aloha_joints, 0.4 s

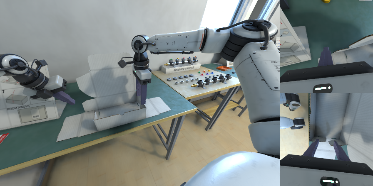R joints 129 43 -123 92 -63 85 -37, 488 -264 88, 2 -1 -100, 97 -24 2, 65. L joints 111 15 -115 58 -58 59 20, 668 57 72, 32 -32 -89, -31 -93 22, 0. Torso joints 195. Base. Head -32 33. Camera 143 -46 385, 71 -44 -55, -53 -85 0
[1.930, 0.264, -2.014, 1.007, -1.017, 1.022, 0.347, 0.00, 2.249, 0.749, -2.150, 1.601, -1.108, 1.481, -0.643, 0.51, 0.195, 0.000, 0.000, 0.000, -0.554, 0.581]

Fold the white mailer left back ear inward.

[1.816, 0.289, -1.893, 1.017, -0.967, 0.870, 0.239, 0.01, 2.220, 0.749, -2.159, 1.593, -1.108, 1.465, -0.657, 0.52, 0.195, 0.000, 0.000, 0.000, -0.554, 0.581]
